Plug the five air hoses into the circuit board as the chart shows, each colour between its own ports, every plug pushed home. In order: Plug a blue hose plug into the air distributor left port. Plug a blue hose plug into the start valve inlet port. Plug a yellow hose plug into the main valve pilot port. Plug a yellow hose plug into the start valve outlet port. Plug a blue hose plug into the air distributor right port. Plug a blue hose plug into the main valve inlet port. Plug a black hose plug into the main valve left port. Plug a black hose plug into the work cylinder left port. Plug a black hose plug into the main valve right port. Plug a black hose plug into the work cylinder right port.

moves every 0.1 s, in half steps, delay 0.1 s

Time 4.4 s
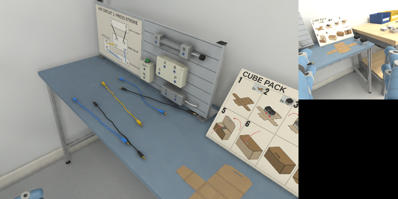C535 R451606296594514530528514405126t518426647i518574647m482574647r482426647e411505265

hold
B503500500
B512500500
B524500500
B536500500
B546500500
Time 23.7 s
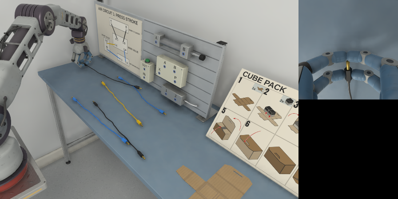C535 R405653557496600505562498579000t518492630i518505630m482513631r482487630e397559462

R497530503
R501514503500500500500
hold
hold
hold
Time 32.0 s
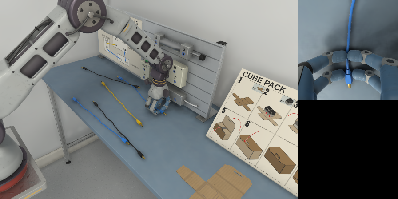C535 R514659458500600501572500569000t518491631i518506632m482514631r482486630e453537414

Rt500516488i500476481m500477484r500523485
Rt500513490i500479484m500481488r500519489
Rt500514490m500480488r500520488
Ri500478483m500479487r500521488
Rt500515489i500477482m500478486r500521487
Rt500515488r500522486
R499500497t500516488i500476481m500477485r500523486
R500480494i500475480m500476484r500523485
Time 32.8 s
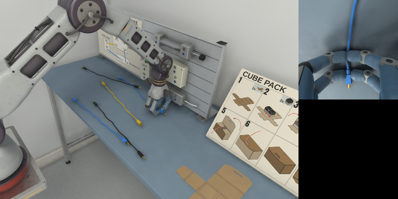C535 R514659458500600500572500569000t518493630i518505630m482511629r482488629e453537415

R503456484t500517487i500475479m500475483r500524484
R507446456i500474478m500475481r500525482
R511452426501496498500t500518486m500474481
R512464407502488494500t501518485i500473476m500474480r500526480
R513474399504482489500t501519485i500472476m500473480r500527480
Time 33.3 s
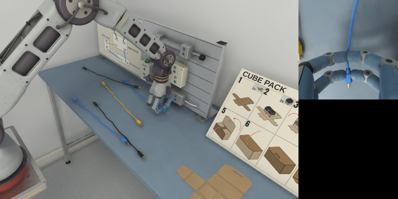C535 R515648446501600501570498571000t518493630i518505631m482511630r482488629e450529407

R514480395503480482500i500472475m500473479r500528479
R512482395503476478500t500520484i500471474m500472478
R512484395502474473500t499520483i500470473m500471477r500529478
R514486395501472471500i500470472r500529477
R514486395496470472500t500521482i500469471m500470476r500530476
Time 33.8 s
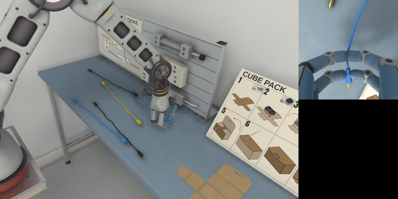C535 R519643418520598507551483584000t518493631i518505631m482511630r482489629e443517390

R511486397490470472500m500470475
R501484410487470475500t500522482i500468470r500531475
R487488433487468481500t500522481i500468469m500469474r500531474
R472496495488466490500
R458506560490464497500i500467468m500468473
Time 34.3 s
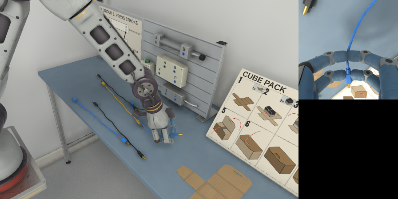C535 R519639396538592509520483596000t519493631i518505631m482511630r482489629e435510377

R452510592491462501500
R452512594491462501500
R452512594494462505500
R454510594498462508500
R457508591502462515500
